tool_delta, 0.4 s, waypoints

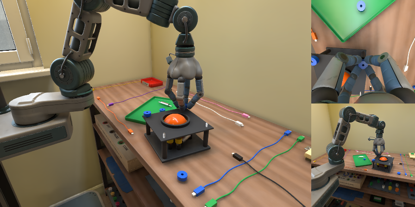R 87 248 586, 0 100 0, 94 0 -33, 18, tips 0 -18 157, 18 0 157, 0 19 157, -19 0 157. Base. Camera 345, -1 38 92, 100 3 0

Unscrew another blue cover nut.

R499501499500500396485t500511495i482500491m500482491r517500491 B500500500
